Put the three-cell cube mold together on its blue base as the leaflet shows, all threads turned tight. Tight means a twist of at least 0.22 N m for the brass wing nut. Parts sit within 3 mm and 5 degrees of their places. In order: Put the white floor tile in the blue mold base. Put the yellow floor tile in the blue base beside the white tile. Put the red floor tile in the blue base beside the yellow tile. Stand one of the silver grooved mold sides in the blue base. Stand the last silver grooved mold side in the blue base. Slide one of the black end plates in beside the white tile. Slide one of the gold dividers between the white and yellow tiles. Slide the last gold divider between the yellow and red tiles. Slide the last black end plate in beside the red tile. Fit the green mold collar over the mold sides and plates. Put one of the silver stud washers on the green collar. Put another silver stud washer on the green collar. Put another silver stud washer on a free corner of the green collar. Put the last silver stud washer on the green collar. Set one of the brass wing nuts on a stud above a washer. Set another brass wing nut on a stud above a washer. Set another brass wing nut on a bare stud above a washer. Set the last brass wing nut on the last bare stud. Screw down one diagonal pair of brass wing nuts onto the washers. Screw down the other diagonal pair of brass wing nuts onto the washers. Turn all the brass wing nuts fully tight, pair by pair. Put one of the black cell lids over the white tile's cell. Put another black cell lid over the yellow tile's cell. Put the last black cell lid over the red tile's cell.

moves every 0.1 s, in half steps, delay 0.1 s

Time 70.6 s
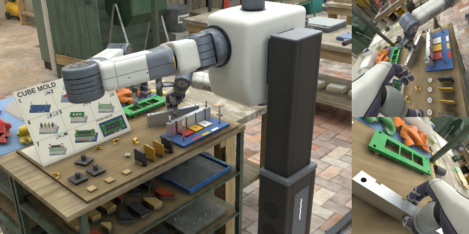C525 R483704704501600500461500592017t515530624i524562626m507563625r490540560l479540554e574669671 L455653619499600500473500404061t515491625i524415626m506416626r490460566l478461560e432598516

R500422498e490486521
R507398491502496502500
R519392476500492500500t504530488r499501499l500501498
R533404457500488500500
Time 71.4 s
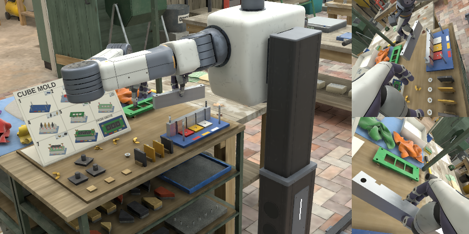C525 R492676693499600501451499587017t515530624i524562626m507562626r490542556l478542551e578668675 L455653620500600500473500404061t515491625i524415626m506416626r490460566l478461560e432598516

R570482413498476498500e561512491
R568486417498476498500e558510488
R563488422500478500500e554506486
R549498439500482500500e548504487
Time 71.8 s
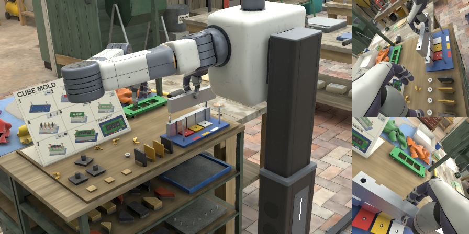C525 R506673676500600501437499578017t515530624i524562626m507562626r490543556l478542551e590670673 L455653620500600500473500404061t515491625i524415626m506416626r490460566l478461560e432598516

R530512463e540504488
R512520485498496498500e525504495
hold
R498500500
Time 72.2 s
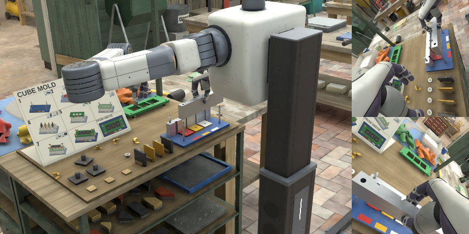C525 R513675668500600501431499572017t515530624i524562626m507562626r490543556l478542551e598670670 L456653619499600500473500404061t515491625i524415626m506416626r490460566l478461560e432598516

R500494498
hold
hold
hold
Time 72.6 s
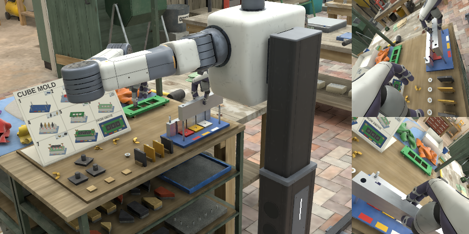C525 R513676668500600500431500572017t515530624i524562626m507562626r490543556l478542551e598671670 L455653619500600500473500404061t515491625i524415626m506416626r490460566l478461560e432598516

R500496502
R498498502500502500500
R498500502502504500500
R500502500
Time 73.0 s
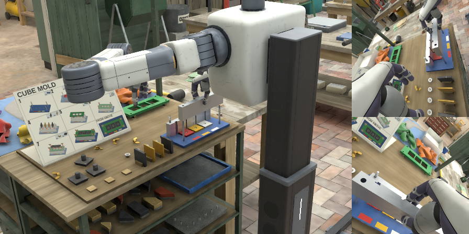C525 R512676668500600500431500573017t515530624i524562626m507562626r490543556l478542551e598671670 L455653620499600500473500404061t515491625i524415626m506416626r490460566l478461560e432598516

R500506500
R500508500
R500508500
R500506500
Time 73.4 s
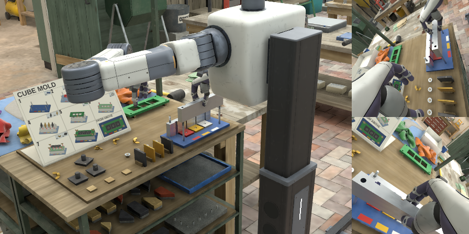C525 R512678668500600501432499573017t515530624i524562626m507562626r490543556l478542551e599671670 L455653619499600500473500404061t515491625i524415626m506416626r490460566l478461560e432598516

R500506498
R500506498
R502508498
R502508500
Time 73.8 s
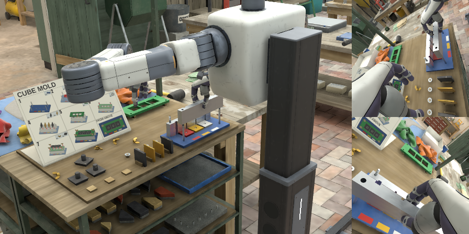C525 R512681668500600501432499573017t515530624i524562626m507562626r490543556l478542551e600671669 L455653619499600500473500404061t515491625i524415626m506416626r490460566l478461560e432598516

R500506500
R500506500
R500506498
R500508498
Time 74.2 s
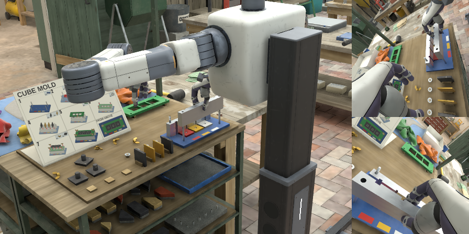C525 R512683668500600501432499573017t515530624i524562626m507562626r490543556l478542551e602671669 L455653619499600500473500404061t515491625i524415626m506416626r490460566l478461560e432598516

R500512498t505530488
R500516498
R500494500
R500480502
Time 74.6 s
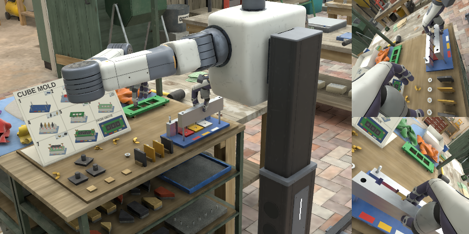C525 R512685668500600501432499573017t516530624i524562626m507562626r490543556l478542551e603671668 L456653619499600500473500404061t515491625i524415626m506416626r490460566l478461560e432598516

hold
hold
hold
hold
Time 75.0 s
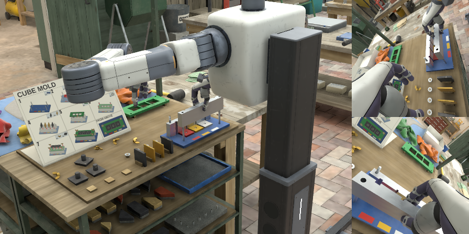C525 R512683668500600501432499573017t516530624i524562626m507562626r490543556l478542551e602671668 L455653619499600500473500404061t515491625i524415626m506416626r490460566l478461560e432598516

hold
R500496498
R500498498
R500502498
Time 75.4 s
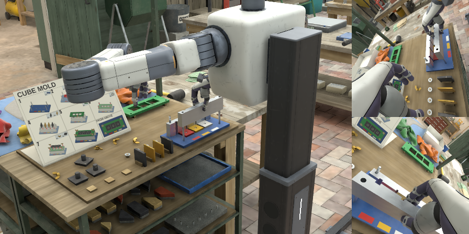C525 R512683668500600501432499573017t516530624i524562626m507562626r490543556l478542551e602671668 L455653620499600500473500404061t515491625i524415626m506416626r490460566l478461560e432598516

R500506500
R500508500
R500508498
R500506498
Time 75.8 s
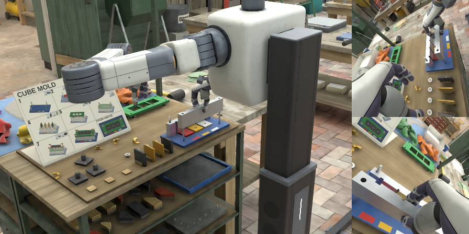C525 R512685668500600501432499573017t516530624i524562626m507562626r490543556l478542551e603671668 L455653619499600500473500404061t515491625i524415626m506416626r490460566l478461560e432598516

R500506498
R500508500
R502508500
R500508500
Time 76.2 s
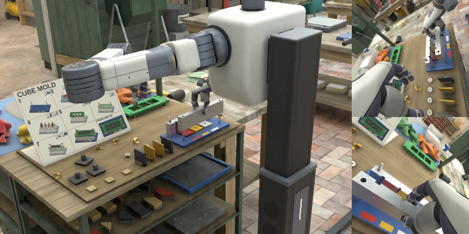C525 R512688668500600501432499573017t516530624i524562626m507562626r490543556l478542551e604671667 L455653619499600500473500404061t515491625i524415626m506416626r490460566l478461560e432598516

R500506498
R500506498
R502506500
R500508500
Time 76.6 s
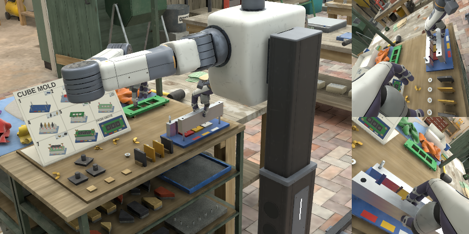C525 R512690668500600501432499573017t516530624i524562626m507562626r490543556l478542551e606671667 L455653619499600500473500404061t515491625i524415626m506416626r490460566l478461560e432598516

R500508500
R500506498
R500506500
R500506500
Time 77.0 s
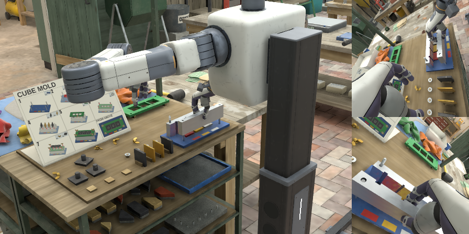C525 R512693668500600501432499573017t516530624i524562626m507562626r490543556l478542551e607671666 L455653619499600500473500404061t515491625i524415626m506416626r490460566l478461560e432598516

R500508500
R500508498
R500508498
R500506498
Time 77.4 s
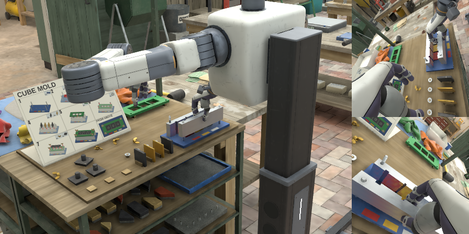C525 R512695668500600501432499573017t516530624i524562626m507562626r490543556l478542551e608671666 L455653619499600500473500404061t515491625i524415626m506416626r490460566l478461560e432598516

R500506500
R500506500
R500506500
R500506498
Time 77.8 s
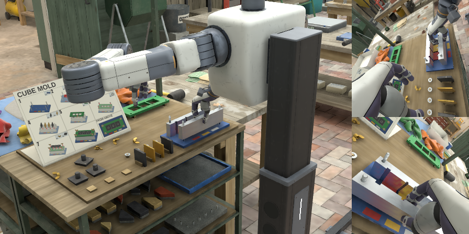C525 R512697668500600501432499573017t516530624i524562626m507562626r490543556l478542551e608671665 L455653619499600500473500404061t515491625i524415626m506416626r490460566l478461560e432598516

R500508498
R500508500
R500504500
hold
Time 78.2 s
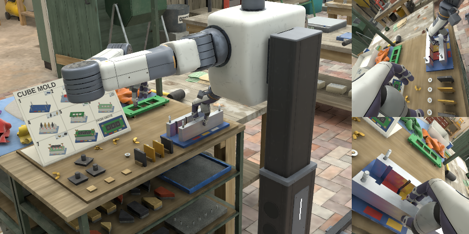C525 R512700668500600501432499573017t516530624i524562626m507562626r490543556l478542551e609671665 L455653619499600500473500404061t515491625i524415626m506416626r490460566l478461560e432598516

hold
R502500498t503524491i498488495m499489495 L511502505502508504500t500495500i500505500m500506500
Rt501508498i499496499m500496499 L525508515503516508500t500489500i500511500m500512500
R500500500498500500500t500499500i500501500m500501500 L549532528505532513500i500511500m500513500
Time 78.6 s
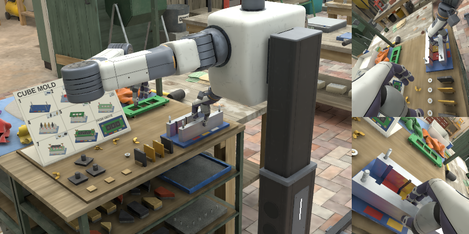C525 R512700668500600501432499573017t516530624i525562626m507563626r490543556l478542551e609671665 L457653620498600501470500405055t515489625i524418626m506419626r490460566l478461560e432599517

R502496500t500497500i500503500m500503500 L566556539508544517500t500489499i500513499m500512499
R506478505500498500500t500495500i500504500m500504500 L576574545512550521500t500490499i500507499m500506499
R515456514500494500500t500491500i500510499m500510499r500498504l500498504e507486529 L574582544514548520500t500497500i500506500m500504500
R541444545500482500500t500494500i499508499m499507499r500499503l500499503e546456561 L561588535512540515500t500498500
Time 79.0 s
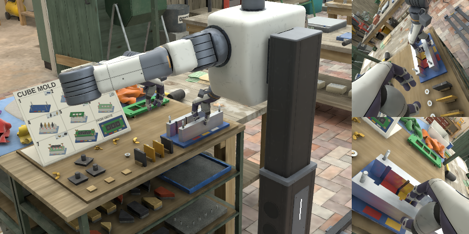C525 R513698669500600501431499573026t515526624i525566626m507567626r490543556l478542551e610671665 L469664628487599509444500417028t515475624i524432625m506432625r490460566l478461560e426605529

R570444574500472500500i499505500r500498507l501498506e591420585 L547590527509532511500t500501500i499500500m500501500
R590446592498464500500i499501500r500499504l501499503e624380594 L530592517507522507500t500495499i499502499m500503499r500500499l501499499
R594448597498462500500i500499500r500500504l500500502e633346589 L521588510506512505500t500498500i500501500m500501500r499500500l501500500
R592448595498462500500r500500502l500500502 L508574503t500497500i500502500m500502500r500500499
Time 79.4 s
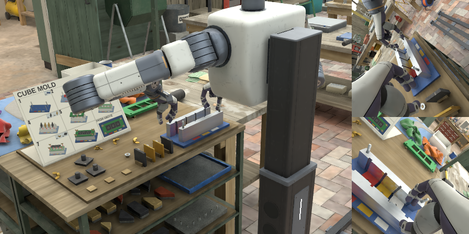C525 R527687683500600500418500558037t515521624i523573625m506573625r490541562l479539556e625657680 L477683634483597518428500431024t515473624i523434625m506435625r490460566l479461559e425616541

R587450588498464500500r500500502l500499502e607306552 L502554500502502500500t500494499i500504499m500503499r500500497l500500498
R580454581498468500500r500500502l501499503e580294539 L498532498t500500501i500499500m500499500r500500501l500500501
R574456577500470500500t500501500r500500502 Ll500500501
R567460570500472500500r500499501 Lt500503501r500500502
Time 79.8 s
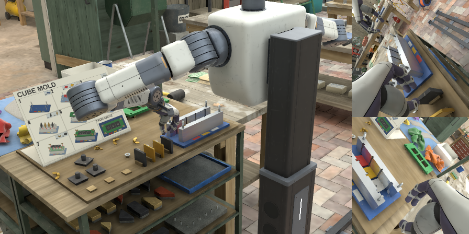C525 R544677700500600500407500536037t515521624i524572625m506573625r490541565l479539559e647619692 L478692634482597519427500432020t515471624i523435625m506436625r490460565l479461559e427622542

R556468558498478500500
R543474547498482500500
R536478540498484500500
R536478540500486500500e487426492
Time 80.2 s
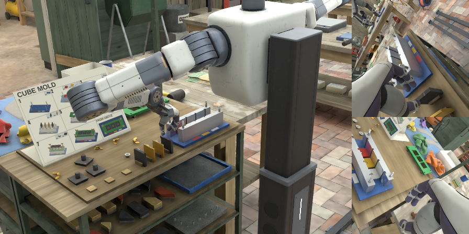C525 R554671711500600499402501521036t515521624i524572625m506573625r490540566l479539560e647582695 L478692634482597519427500432024t515472625i524434625m506434625r490460566l479461560e427622542

R538482540500488500500e512476481
R536490536500486502500
R529498527500486502500
R516500516
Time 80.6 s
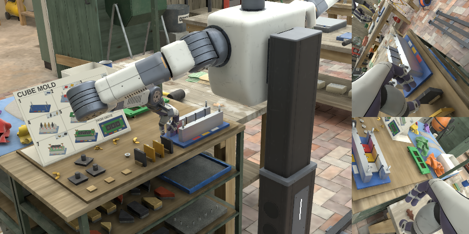C525 R561668719500600500401500512036t515521624i524572625m506573625r490540566l479539560e648574692 L478692634482597519427501432024t515472625i524434625m506434625r490460566l479461560e427622542

hold
hold
hold
L500500500
